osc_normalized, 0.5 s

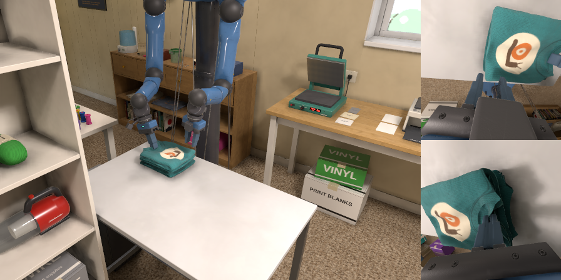R 491 19 70, 6 35 -94, -16 -92 -35, 2. L 472 210 132, -3 -17 -99, -17 -97 17, 30. Base. Camera 1589 833 823, -80 -38 -47, -44 90 2

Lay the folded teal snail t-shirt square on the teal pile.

[-0.007, -0.031, 0.021, 0.149, -0.024, 0.001, 1.00, 0.003, 0.001, -0.001, 0.000, 0.000, 0.000, 0.35, 0.000, 0.000, 0.000]
